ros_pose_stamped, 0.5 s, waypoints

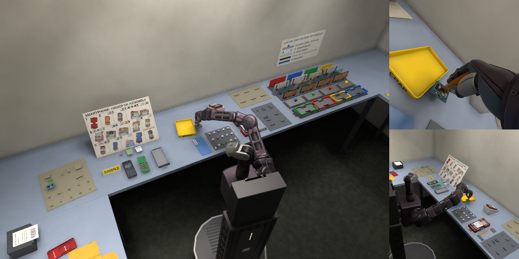R 634 57 905, 14 -3 -99, 98 17 13, 0, tips 14 34 104, 22 48 106, 5 45 106, -9 36 47, -18 35 43. Base. Camera -716 481 2276, 67 -20 -72, -27 -96 1
pose: {position: {x: 0.6338, y: 0.0573, z: 0.9049}, orientation: {x: 0.642, y: 0.763, z: 0.033, w: 0.065}}
gripper: {position: 0.0000}
thumb: {thumb_x: 0.0135, thumb_y: 0.0344, thumb_z: 0.1035}
index: {index_x: 0.0217, index_y: 0.0482, index_z: 0.1063}
middle: {middle_x: 0.0054, middle_y: 0.0455, middle_z: 0.1056}
ring: {ring_x: -0.0088, ring_y: 0.0359, ring_z: 0.0472}
little: {little_x: -0.0183, little_y: 0.0348, little_z: 0.0432}
base: {forward: 0.0000, left: 0.0000, turn_left: 0.000}

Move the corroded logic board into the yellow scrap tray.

pose: {position: {x: 0.6381, y: 0.1567, z: 0.9024}, orientation: {x: 0.641, y: 0.763, z: 0.037, w: 0.067}}
thumb: {thumb_x: 0.0138, thumb_y: 0.0446, thumb_z: 0.0995}
index: {index_x: 0.0192, index_y: 0.0404, index_z: 0.1035}
middle: {middle_x: 0.0052, middle_y: 0.0397, middle_z: 0.1027}
ring: {ring_x: -0.0085, ring_y: 0.0357, ring_z: 0.0473}
little: {little_x: -0.0180, little_y: 0.0348, little_z: 0.0432}
